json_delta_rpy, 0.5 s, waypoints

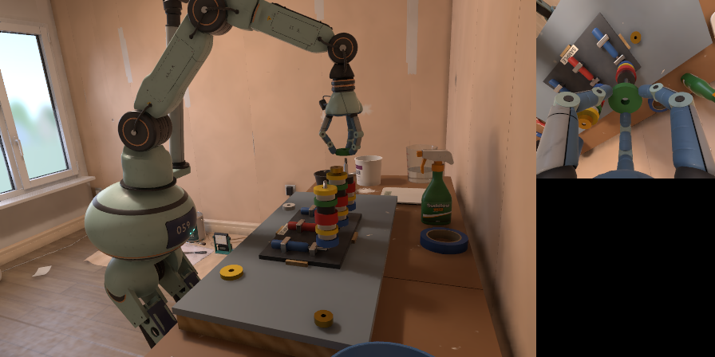R 530 117 1021, 0 1 -100, 94 34 0, 43, tips 0 -30 146, 26 14 146, -26 15 146. Base. Camera 713 -818 1196, -39 88 -25, 92 38 -8

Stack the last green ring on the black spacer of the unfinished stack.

{"arm": {"position": {"x": 0.2, "y": 2.5, "z": -45.1}, "grip": 0.20, "thumb": {"thumb_x": 0.0, "thumb_y": 4.4, "thumb_z": -1.4}, "index": {"index_x": -6.6, "index_y": -3.4, "index_z": -2.2}, "middle": {"middle_x": 7.6, "middle_y": -4.2, "middle_z": -2.4}}, "base": {"forward": 0.0, "left": 0.1, "turn_left": 0.0}}
